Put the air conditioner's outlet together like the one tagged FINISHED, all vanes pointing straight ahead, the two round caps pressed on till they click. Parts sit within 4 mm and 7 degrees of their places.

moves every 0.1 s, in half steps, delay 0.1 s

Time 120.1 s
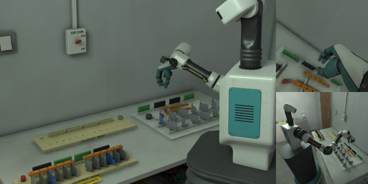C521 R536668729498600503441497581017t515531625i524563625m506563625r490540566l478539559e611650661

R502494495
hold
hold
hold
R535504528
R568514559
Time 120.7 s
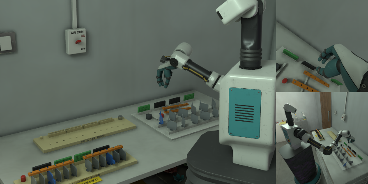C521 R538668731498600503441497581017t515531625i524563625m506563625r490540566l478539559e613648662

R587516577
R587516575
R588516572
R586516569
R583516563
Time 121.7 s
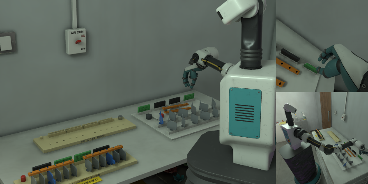C521 R574680762498600502441497581017t515531625i524563625m506563625r490540566l478539559e619636666

hold
hold
hold
R502494495
R501494493
hold
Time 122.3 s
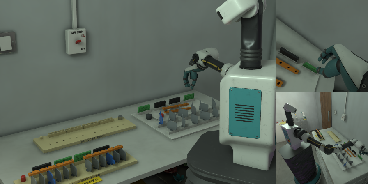C521 R574680762498600503441497581017t515531625i524563625m506563625r490540566l478539559e619636666

R501494493
hold
hold
R501512493500502500500
R501530493
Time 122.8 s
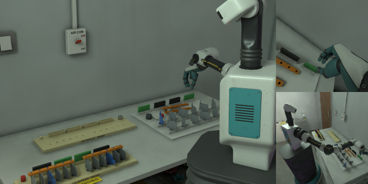C521 R574680762498600503441497581017t515531625i524563625m506563625r490540566l478539559e620636666

R501544493
R499544494
R499538494
R502526495
R502512495
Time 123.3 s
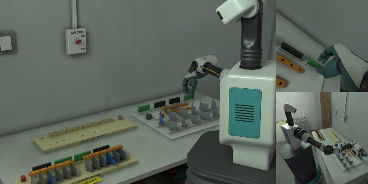C521 R574691761498600503442497581017t515531625i524563625m506563625r490540566l478539559e617641665

R502500495
hold
hold
Rt500506500i500495500m500496500
hold
Rt500506500i500495500m500495500
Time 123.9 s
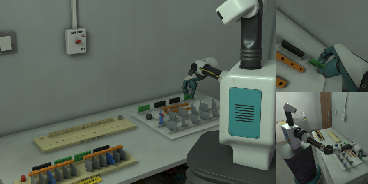C521 R574692761498600503442497581012t515534625i524560625m506561625r490540566l478539559e616641664

Rt500506500i500495500m500495500
Rt500502500i500495500m500495500
Rt500504498i499498499m500499499
Rt501512496i498496498m500497498r500500498l501500499
Rt502520493i498494497m500494497r500500497l501500497
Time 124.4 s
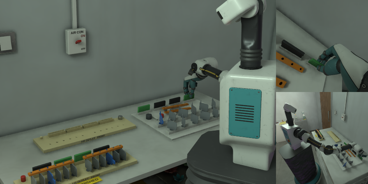C521 R574692761498600503442497581005t515536625i524556626m506556626r490540566l478539559e616641664

R502484495t502520492i498491496m500492496r500500497
R502466495m499491496r500500497l501500497
R497442493i498490497r500500497
R487422486498500501500t502518493i498490497r500500497l500500498
R466418474496502502500r500500497l500500498
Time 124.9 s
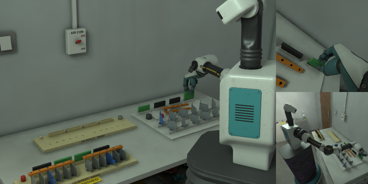C521 R573685761498600503442497581003t515539624i524557626m506557625r490540561l479539555e620638666

R438432455495502502500
R417456443495502502500r500501497l500501498
R406478437495500502500
R401492435495500502500
R401500435495500502500r499501499l500501499
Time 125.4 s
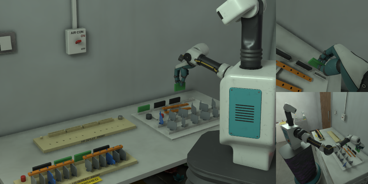C521 R554673749497600498443500582003t515539624i524557626m506557625r490540557l479540552e615642664

R401502435495502504500
R402500434495502504500
R404500434r500502499l500501499
R404500434496500502500
R404502434496500502500
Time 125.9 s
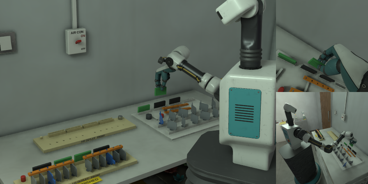C521 R531674734494600495444501583003t515539624i524557626m506557625r490542557l478541551e599652659

R404500434497498503500
R403502432497498503500
R406500433
R407502430499500503500
R407500430
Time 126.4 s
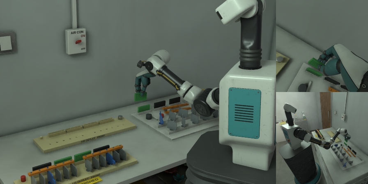C521 R504676715492599492443502582003t515539624i524557626m506557625r490543556l478542551e572659645

R408502427500500504500
R408500427500500504500
R410502427500500504500
R409500425500500504500
R412502426502500504500
